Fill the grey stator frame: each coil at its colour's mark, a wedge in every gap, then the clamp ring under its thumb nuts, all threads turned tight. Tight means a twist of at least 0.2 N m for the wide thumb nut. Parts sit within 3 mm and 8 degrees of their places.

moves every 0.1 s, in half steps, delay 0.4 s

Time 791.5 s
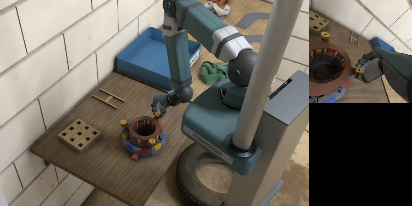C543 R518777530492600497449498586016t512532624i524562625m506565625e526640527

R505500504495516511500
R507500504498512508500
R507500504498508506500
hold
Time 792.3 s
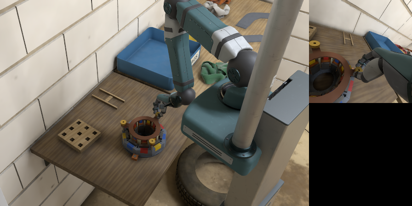C543 R518777530478597494467498594016t517532624i524562625m506565624e527642528

hold
R500500500500500500500
hold
hold
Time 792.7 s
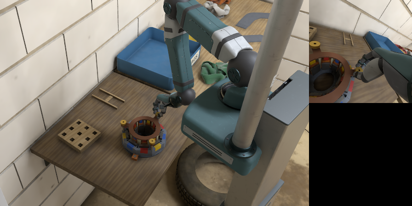C543 R517777530478597494466498594016t517532624i524561625m506565624e527642528

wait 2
Rt502517494i499493497m500492497
Rt499500500i500499500m500499500
Rt500498500i500502500m500502500
R502500501t501496500i500504500m500504500
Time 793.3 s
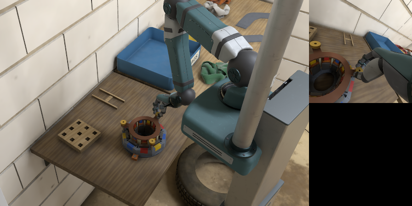C543 R517777530478597494466498594015t516532624i524561625m506565624e527642528

Rt501493500i500506500m500506500
Rt500493500i499507500m500506500
Rt499496500m500501500
Ri500502500m501498500
R502500501
